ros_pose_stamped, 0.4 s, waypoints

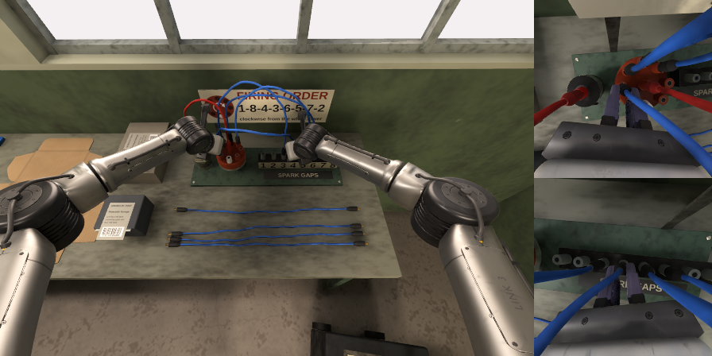R 712 -99 94, 47 12 -88, 26 -97 1, 14. L 710 168 123, 47 -13 -87, -25 -97 0, 14. Base. Head 0 58. Camera 229 0 708, 53 0 -85, 0 -100 0
right_pose: {position: {x: 0.7120, y: -0.0991, z: 0.0941}, orientation: {x: -0.960, y: -0.128, z: -0.249, w: 0.027}}
right_gripper: {position: 0.0139}
left_pose: {position: {x: 0.7104, y: 0.1679, z: 0.1227}, orientation: {x: 0.959, y: -0.124, z: 0.252, w: 0.034}}
left_gripper: {position: 0.0139}
base: {forward: 0.0000, left: 0.0000, turn_left: 0.000}
head: {pan: -0.001, tilt: 1.011}

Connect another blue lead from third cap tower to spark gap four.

right_pose: {position: {x: 0.7068, y: -0.1005, z: 0.1030}, orientation: {x: -0.960, y: -0.129, z: -0.247, w: 0.027}}
right_gripper: {position: 0.0289}
left_pose: {position: {x: 0.7050, y: 0.1693, z: 0.1316}, orientation: {x: 0.960, y: -0.123, z: 0.250, w: 0.034}}
left_gripper: {position: 0.0289}
base: {forward: -0.0001, left: 0.0001, turn_left: 0.000}
